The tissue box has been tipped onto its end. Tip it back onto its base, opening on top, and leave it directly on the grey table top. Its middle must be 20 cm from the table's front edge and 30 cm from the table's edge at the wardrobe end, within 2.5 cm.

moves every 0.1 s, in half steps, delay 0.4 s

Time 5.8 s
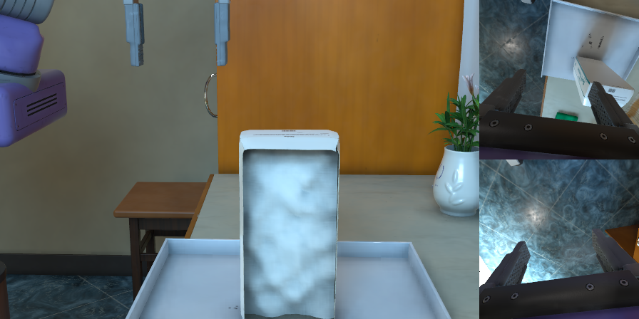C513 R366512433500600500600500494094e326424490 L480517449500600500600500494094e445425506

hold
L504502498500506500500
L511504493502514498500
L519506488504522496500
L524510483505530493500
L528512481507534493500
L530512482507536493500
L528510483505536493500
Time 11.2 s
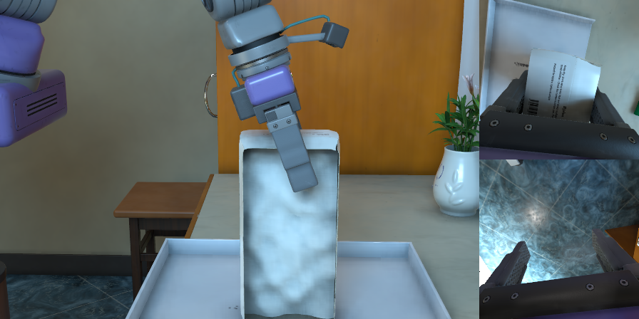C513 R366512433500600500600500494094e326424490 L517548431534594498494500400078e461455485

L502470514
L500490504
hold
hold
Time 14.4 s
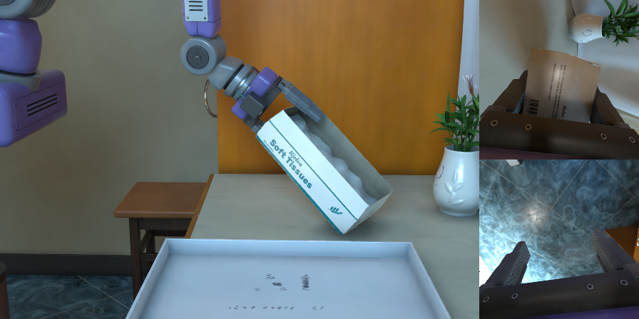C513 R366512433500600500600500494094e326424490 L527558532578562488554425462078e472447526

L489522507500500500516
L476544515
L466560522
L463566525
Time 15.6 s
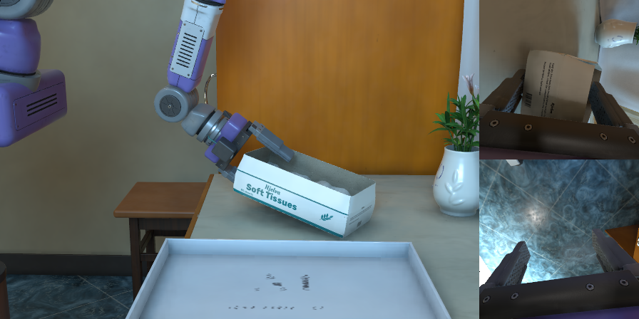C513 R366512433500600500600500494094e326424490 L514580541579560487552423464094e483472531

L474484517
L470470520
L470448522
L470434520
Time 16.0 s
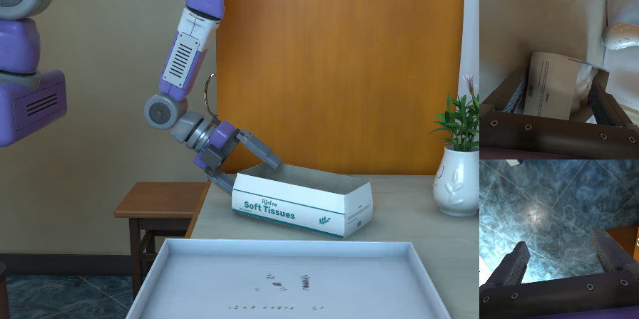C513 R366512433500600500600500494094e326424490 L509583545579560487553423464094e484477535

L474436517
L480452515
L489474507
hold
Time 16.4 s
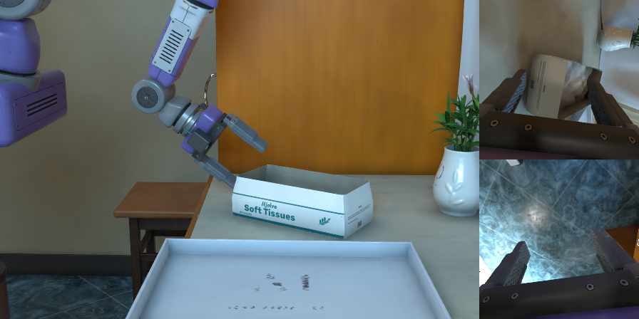C513 R366512433500600500600500494094e326424490 L502574549579560487553423464094e483473538

hold
hold
hold
hold
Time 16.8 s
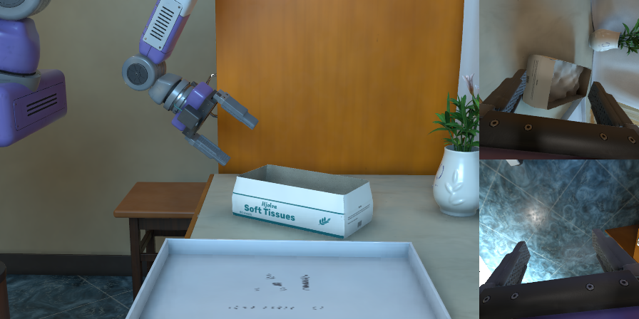C513 R366512433500600500600500494094e326424490 L499565552579560487553423464094e480463539

hold
hold
hold
hold
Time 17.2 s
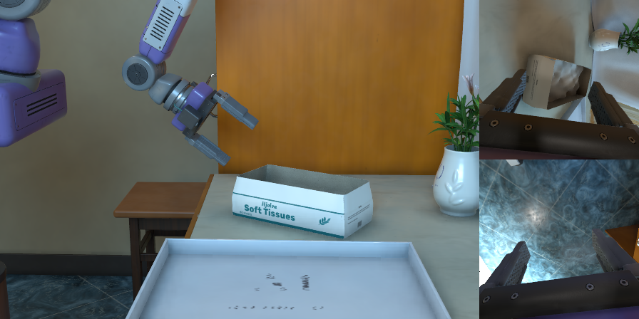C513 R366512433500600500600500494094e326424490 L499565552579560487553423464094e480463539

hold
hold
hold
hold
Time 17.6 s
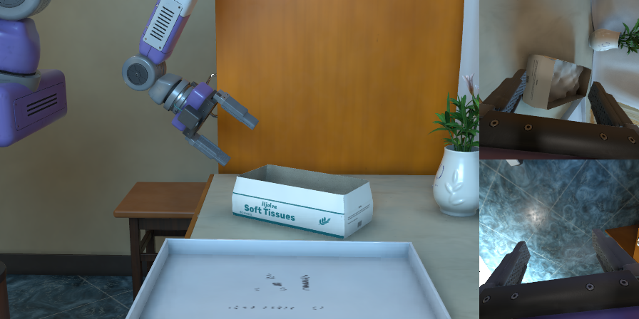C513 R366512433500600500600500494094e326424490 L499565552579560487553423464094e480463539

done
